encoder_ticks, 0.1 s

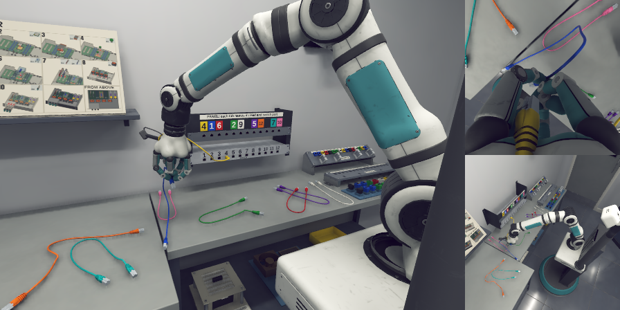R joints -33 23 94 -5 49 129, 580 324 1032, 22 7 -97, -5 -100 -9, 3, tips 0 -6 140, -14 4 115, 5 7 138, -6 13 140, 20 7 90. Torso joints 654. Base. Camera -142 447 1308, 87 -40 -27, -41 -91 2
1670,2315,3118,1997,2609,3515,3,0,-6,140,-14,4,115,5,7,138,-6,13,140,20,7,90,654,0,0,2048

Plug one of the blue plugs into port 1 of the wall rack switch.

1681,2312,3151,1952,2604,3515,0,0,8,128,-19,6,107,-2,-4,127,-2,0,132,20,7,93,654,0,0,2048
